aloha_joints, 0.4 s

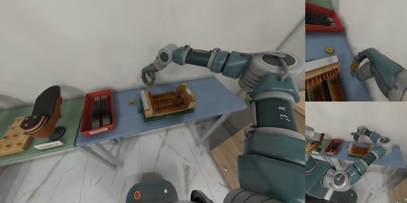R joints 103 36 -105 86 100 -47 0, 630 -42 910, 0 0 -100, 67 74 0, 22, tips 15 29 124, 24 65 126, 7 66 125, -10 41 57, -22 41 52. Torso joints 580. Base. Camera 132 -12 1299, 66 -7 -75, -11 -99 0
[1.793, 0.630, -1.827, 1.500, 1.749, -0.819, 0.006, 0.23, 0.015, 0.029, 0.124, 0.024, 0.065, 0.126, 0.007, 0.066, 0.125, -0.010, 0.041, 0.057, -0.022, 0.041, 0.052, 0.580, 0.000, 0.000, 0.000]

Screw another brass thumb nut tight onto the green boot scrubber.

[1.653, 0.523, -1.538, 1.230, 2.138, -1.290, -0.985, 0.07, 0.016, 0.041, 0.120, 0.023, 0.057, 0.124, 0.006, 0.060, 0.123, -0.010, 0.043, 0.056, -0.021, 0.042, 0.051, 0.580, 0.000, 0.000, 0.000]
